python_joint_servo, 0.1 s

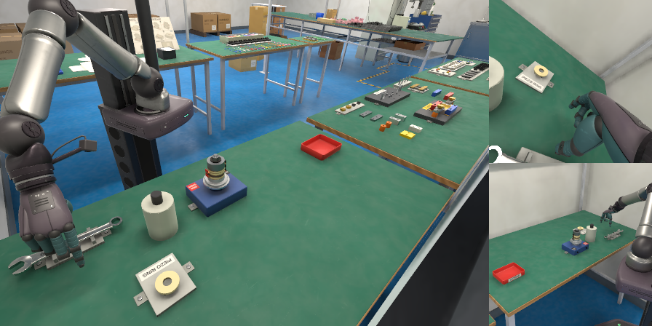R joints 88 48 32 78 2 30 -45, 366 -546 90, 0 0 -100, 88 -47 0, 52, tips 15 4 126, 20 93 127, 5 50 103, -10 40 66, -21 40 59. Torso joints 612. Base. Camera 810 -679 542, -35 74 -58, 89 46 4
arm.servo_j([1.537, 0.835, 0.558, 1.353, 0.040, 0.532, -0.787])
arm.gripper.move(0.052)
arm.move_thumb(0.015, 0.004, 0.126)
arm.move_index(0.020, 0.093, 0.127)
arm.move_middle(0.005, 0.050, 0.103)
arm.move_ring(-0.010, 0.040, 0.066)
arm.move_little(-0.021, 0.040, 0.059)
torso.move(0.612)
base.move(0.000, 0.000, 0.000)

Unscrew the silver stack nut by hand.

arm.gripper.move(0.072)
arm.move_thumb(0.015, -0.012, 0.123)
arm.move_index(0.015, 0.106, 0.123)
arm.move_middle(0.006, 0.045, 0.078)
